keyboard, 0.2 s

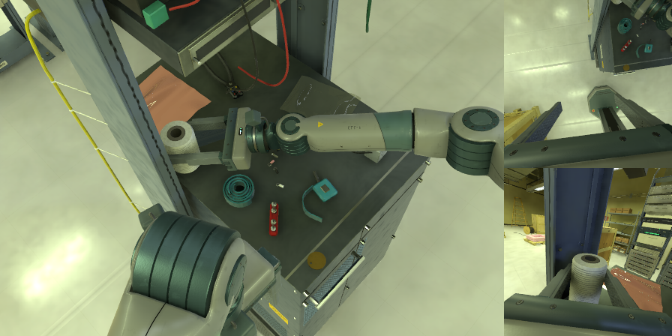R -227 851 573, -98 18 8, 9 0 100, 72. L -72 601 119, 0 100 0, 71 0 71, 128. Camera 2001, -6 86 51, 100 7 0

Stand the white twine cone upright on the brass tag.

R> d36 r18 s19 q5 x8
